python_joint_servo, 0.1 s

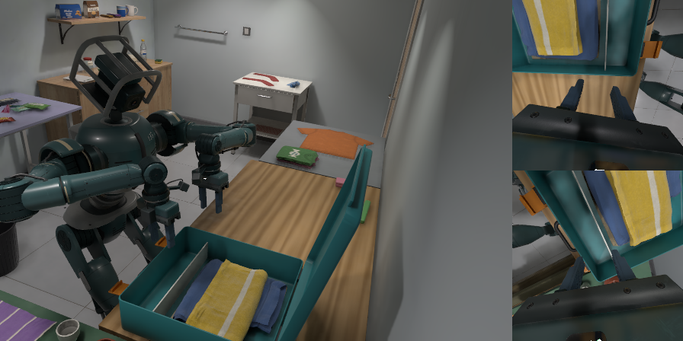R joints 113 50 -96 112 -78 91 -28, 430 -195 1003, 12 2 -99, 99 0 12, 50. L joints 98 20 -79 101 -86 99 -9, 424 24 1001, 11 -3 -99, -99 0 -11, 50. Torso joints 322. Base. Camera 1038 -785 1646, -44 78 -45, 84 53 9
right.servo_j([1.965, 0.868, -1.679, 1.952, -1.357, 1.586, -0.497])
right.gripper.move(0.050)
left.servo_j([1.715, 0.354, -1.385, 1.763, -1.496, 1.730, -0.151])
left.gripper.move(0.050)
torso.move(0.322)
base.move(0.000, 0.000, 0.000)

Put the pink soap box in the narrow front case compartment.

left.servo_j([1.715, 0.355, -1.385, 1.764, -1.496, 1.729, -0.151])
base.move(-0.014, 0.032, -0.044)
